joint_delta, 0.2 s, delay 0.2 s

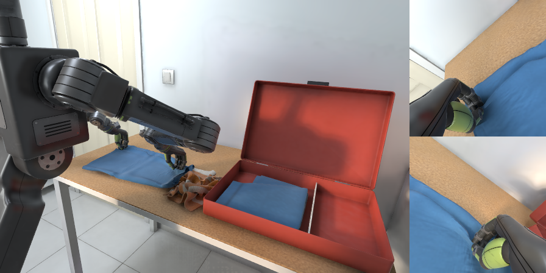R joints 58 38 -92 105 18 -75 94, 486 -141 18, 5 0 -100, 98 -20 5, 0, tips 18 48 120, 21 59 125, 5 55 124, -13 53 122, -27 55 109. L joints 51 48 -77 97 24 -54 66, 532 226 16, 5 1 -100, -100 0 -5, 0, tips 16 -48 120, 21 -59 126, 4 -56 124, -13 -52 122, -28 -55 109. Torso joints 468. Base. Camera -297 -704 501, 84 44 -33, 48 -88 4

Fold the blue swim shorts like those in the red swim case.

R505501504506507494496500t501516492i499483494m500494498r500499500l500499500 L505502502504507495496500t502483492i499518493m500507497r500501500l500501500 B500500500
